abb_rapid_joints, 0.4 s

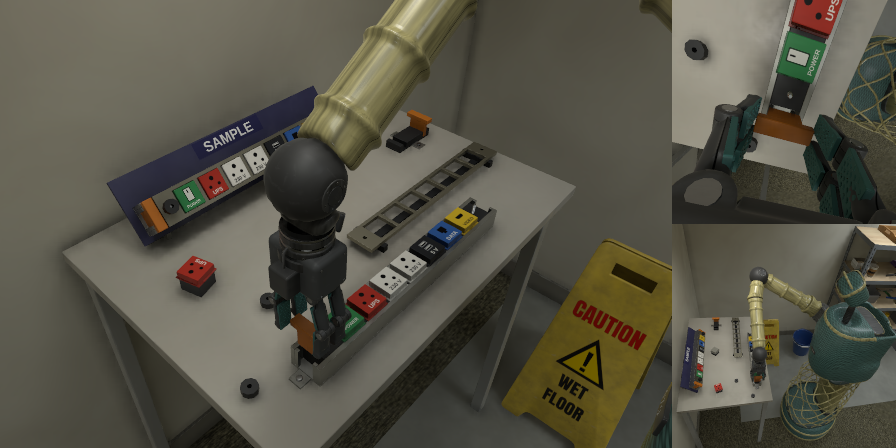R joints 120 19 56 118 -72 -57 0, 579 49 955, -1 1 -100, -100 9 1, 57. Torso joints 653. Base. Camera 278 399 1523, 45 -61 -65, -79 -61 2
MoveAbsJ [120.0,18.8,55.9,118.2,-72.2,-57.4,0.3], vmax, fine, tool0;
g_MoveTo 57.0;
Set_torso [652.5];
Set_base [0.0,0.0,0.0];

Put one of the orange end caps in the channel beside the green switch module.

MoveAbsJ [119.7,18.7,55.7,118.1,-72.5,-57.2,0.4], vmax, fine, tool0;
g_MoveTo 46.4;
Set_torso [653.4];
Set_base [0.1,0.0,0.0];
